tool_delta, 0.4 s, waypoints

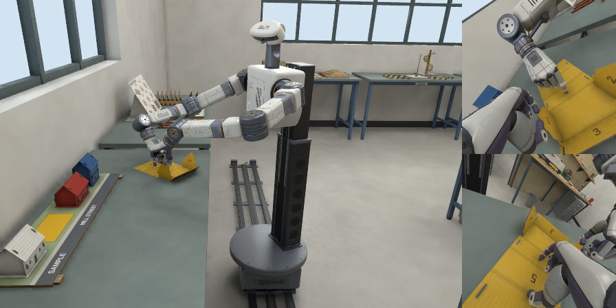R -321 658 1552, -1 100 -1, 81 0 -59, 43, tips 12 8 123, 14 89 124, 6 43 75, -10 41 66, -21 39 60. L -286 603 1424, -4 100 3, 80 5 -59, 5, tips 17 -33 105, 18 -62 107, 7 -43 74, -10 -40 66, -22 -39 60. Base. Camera 673, 1 36 93, 100 -2 0

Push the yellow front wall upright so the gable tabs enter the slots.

R503502501501501504499t502499503i502504503m500500500r500500500l500500500 L498501513499501500498t501499503i500502501m500500499r500500500l500500500 B500500500
